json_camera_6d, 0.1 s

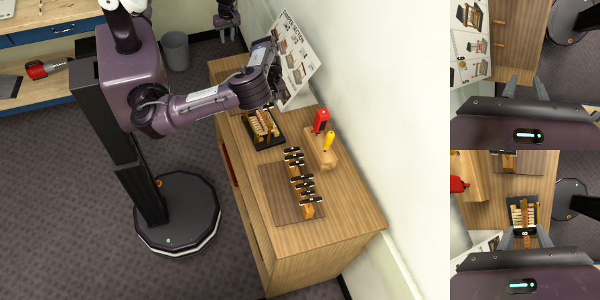R 169 -176 1308, 5 55 83, -94 30 -15, 46. L 12 -502 1491, 4 55 83, -95 29 -14, 33. Base. Camera 1229, -4 -55 -83
{"right": {"position": [0.169, -0.176, 1.308], "rotation": [0.332, 0.779, -0.532, -0.942, 0.302, -0.146], "gripper": 0.046}, "left": {"position": [0.012, -0.502, 1.491], "rotation": [0.324, 0.783, -0.532, -0.945, 0.292, -0.145], "gripper": 0.033}, "base": [0.000, 0.000, 0.000]}

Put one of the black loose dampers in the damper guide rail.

{"right": {"position": [0.169, -0.173, 1.313], "rotation": [0.332, 0.779, -0.532, -0.942, 0.301, -0.148], "gripper": 0.040}, "left": {"position": [0.011, -0.502, 1.491], "rotation": [0.324, 0.784, -0.530, -0.945, 0.292, -0.145], "gripper": 0.033}, "base": [0.000, 0.000, 0.000]}
